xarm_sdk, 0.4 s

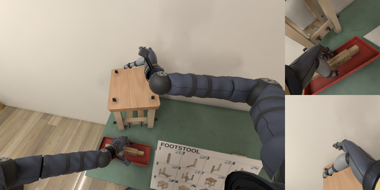R 611 -79 490, 70 59 -40, 70 -69 19, 96, tips 15 -13 123, 21 105 125, 4 106 125, -12 107 122, -28 102 104. L 386 32 37, -4 -13 -99, -88 47 -3, 54, tips 15 -12 124, 21 -81 125, 4 -81 126, -13 -82 122, -27 -84 109. Base. Head -11 51. Camera 125 -15 835, 62 -13 -77, -20 -98 0
right.set_servo_cartesian([611.1, -78.7, 490.2, 155.2, -63.6, 67.7])
right.set_gripper_position(850)
right.move_thumb(15.2, -12.6, 122.9)
right.move_index(20.9, 104.7, 124.5)
right.move_middle(4.2, 106.2, 124.9)
right.move_ring(-12.4, 106.9, 121.5)
right.move_little(-27.7, 101.9, 103.6)
left.set_servo_cartesian([385.5, 32.3, 36.8, -178.2, -7.6, -118.5])
left.set_gripper_position(481)
left.move_thumb(14.8, -11.8, 124.5)
left.move_index(21.2, -81.1, 125.5)
left.move_middle(3.8, -81.0, 125.5)
left.move_ring(-12.7, -81.7, 121.8)
left.move_little(-27.4, -83.5, 109.4)
base.move(0.0, 0.0, 0.0)
head.move(-11.4, 50.8)

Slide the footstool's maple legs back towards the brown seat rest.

right.set_servo_cartesian([613.9, -125.4, 454.4, 156.1, -61.6, 69.1])
right.set_gripper_position(660)
right.move_thumb(15.2, 2.3, 124.3)
right.move_index(20.8, 88.3, 125.0)
right.move_middle(4.2, 90.3, 124.9)
right.move_ring(-12.3, 90.1, 121.7)
right.move_little(-27.7, 87.0, 109.1)
left.set_servo_cartesian([390.9, 38.6, 74.3, -177.9, -9.4, -117.8])
left.move_thumb(14.7, -11.9, 124.5)
left.move_index(21.2, -81.3, 125.5)
left.move_middle(3.8, -81.1, 125.5)
left.move_ring(-12.7, -81.9, 121.8)
left.move_little(-27.2, -84.3, 109.7)
